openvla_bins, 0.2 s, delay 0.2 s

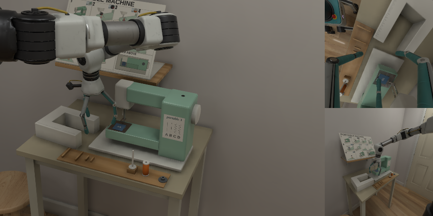R -258 57 1650, -1 83 56, 42 -50 75, 115, tips 0 -62 199, 56 33 199, -56 32 199. Base. Camera 1757, 6 -88 -47

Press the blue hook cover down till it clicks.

137 126 143 129 129 128 115 128 134 128 123 125 128 133 125 128 128 128 128
